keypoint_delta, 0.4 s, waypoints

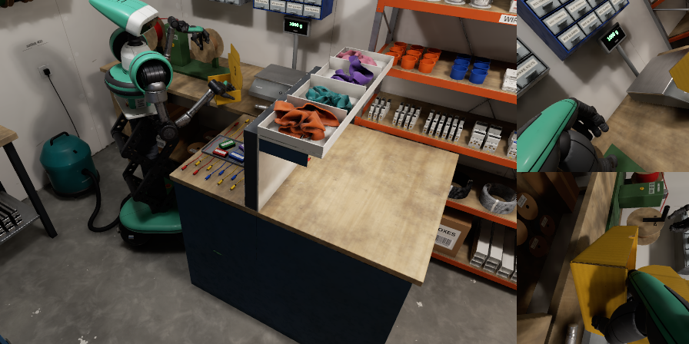R -139 995 1892, 65 67 36, -46 -2 89, 3, tips 16 38 124, 25 57 125, 2 55 124, -12 53 121, -27 53 108. L -325 825 2255, 32 93 17, -82 36 -45, 35, tips 15 -22 124, 21 -71 126, 4 -72 125, -12 -72 121, -27 -74 109. Base. Camera 1982, 1 63 78, 100 -1 0

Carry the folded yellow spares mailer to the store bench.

R499500497498497506502497498t502535481i496482492m502488494r500495498l500499500 L499499497496501499504498503t500500500i501500500m500501500r500501501l500501500 B517516512
